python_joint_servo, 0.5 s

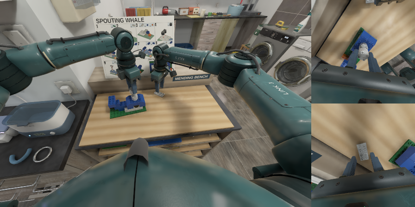R joints 88 15 -94 58 -89 85 -7, 584 -97 64, 0 0 -100, -77 64 0, 42. L joints 96 18 -91 82 95 -91 4, 500 49 142, 0 0 -100, -86 -51 0, 30. Torso joints 398. Base. Head -7 48. Camera 107 -11 464, 66 -9 -74, -13 -99 0
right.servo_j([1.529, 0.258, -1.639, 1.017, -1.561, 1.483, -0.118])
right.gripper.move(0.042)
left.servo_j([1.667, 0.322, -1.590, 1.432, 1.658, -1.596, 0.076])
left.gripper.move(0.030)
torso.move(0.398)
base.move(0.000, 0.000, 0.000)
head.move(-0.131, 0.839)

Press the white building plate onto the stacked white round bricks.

right.servo_j([1.518, 0.257, -1.644, 1.012, -1.566, 1.471, -0.095])
left.servo_j([1.641, 0.319, -1.600, 1.432, 1.636, -1.573, 0.079])
left.gripper.move(0.000)
head.move(-0.130, 0.838)
